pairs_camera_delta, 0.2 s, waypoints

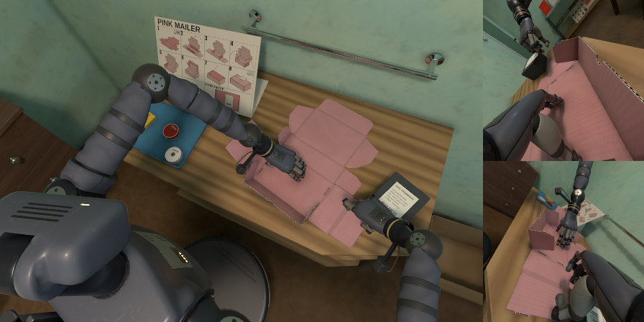R 339 167 854, 1 23 97, -63 -75 18, 30, tips 16 16 107, 16 78 108, 6 44 74, -10 40 66, -21 39 60. L 149 36 997, 22 30 93, -85 -40 33, 96, tips 15 14 122, 21 -104 125, 4 -107 125, -13 -107 122, -28 -104 102. Base. Camera 945, -12 -42 -90

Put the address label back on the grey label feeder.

R: position x=+40 y=+11 z=+28 rotation rx=-5.4 ry=+4.2 rz=+3.8 thumb thumb_x=+0 thumb_y=+0 thumb_z=+0 index index_x=+0 index_y=+0 index_z=+0 middle middle_x=+0 middle_y=+0 middle_z=+0 ring ring_x=+0 ring_y=+0 ring_z=+0 little little_x=+0 little_y=+0 little_z=+0 | L: position x=+0 y=+5 z=+13 rotation rx=-0.8 ry=+0.0 rz=+0.7 grip=-7 thumb thumb_x=+1 thumb_y=-6 thumb_z=+2 index index_x=+1 index_y=-4 index_z=-1 middle middle_x=+0 middle_y=+2 middle_z=+1 ring ring_x=+0 ring_y=+1 ring_z=+0 little little_x=+0 little_y=+1 little_z=+0 | base forward=+0 left=+0 turn_left=+0.0
